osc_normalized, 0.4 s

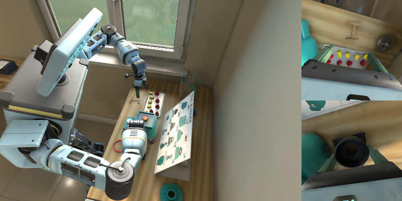R 413 -95 49, 0 0 -100, -24 -97 0, 93. L 428 309 111, 1 0 -100, 25 97 1, 103. Base. Camera 447 -607 1005, 4 68 -74, 100 -5 1

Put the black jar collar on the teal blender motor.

[0.017, 0.074, 0.465, 0.000, 0.000, 0.000, -0.44, 0.000, 0.000, 0.000, 0.000, 0.000, 0.000, -0.88, 0.000, 0.000, 0.000]
